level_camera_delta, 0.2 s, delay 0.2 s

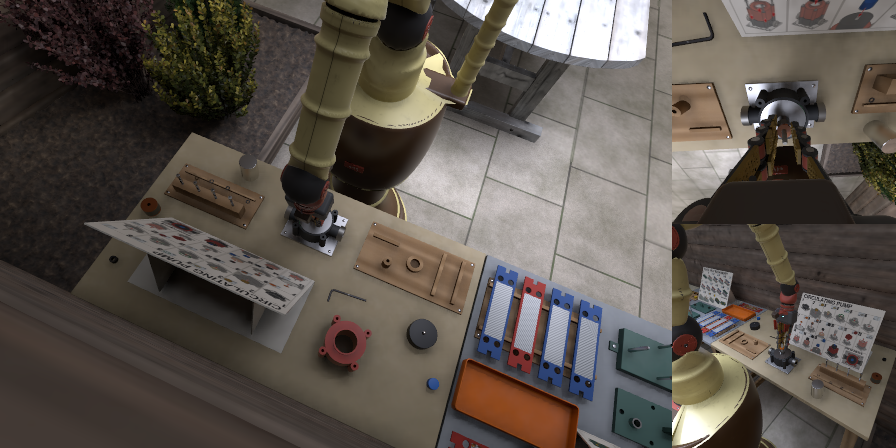R 18 851 417, 9 97 24, -92 -2 39, 21. Base. Camera 1756, 8 91 42, 100 -8 0

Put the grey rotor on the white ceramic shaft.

R500511500500500500491
